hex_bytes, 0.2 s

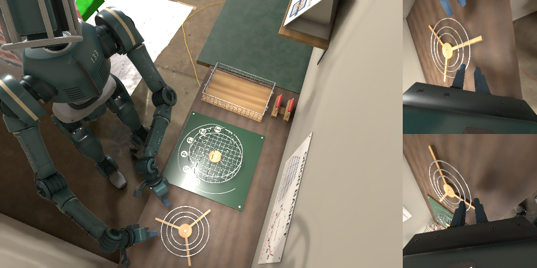R -160 1232 129, 55 81 18, -81 58 -13, 20. L -112 1233 258, 31 82 -48, -51 57 64, 21. Base. Camera 1297, 3 91 42, 100 -3 0

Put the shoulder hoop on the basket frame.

82A8118CF800800800D0D8187F58F781580D80CCE4800800800
